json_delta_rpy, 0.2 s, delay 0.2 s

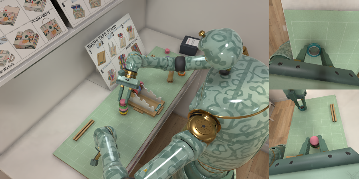R 506 107 117, -12 69 -71, 99 17 0, 28. L 400 381 26, 0 0 -100, 98 -22 0, 44. Base. Camera 36 753 1048, 36 -58 -73, -85 -53 0

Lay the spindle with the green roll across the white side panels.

{"right": {"position": {"x": -2.3, "y": -6.6, "z": 22.5}, "rotation": {"roll": 0.2, "pitch": -4.9, "yaw": 4.7}, "grip": 0.17}, "left": {"position": {"x": 0.4, "y": -3.3, "z": 15.1}, "grip": 0.31}}
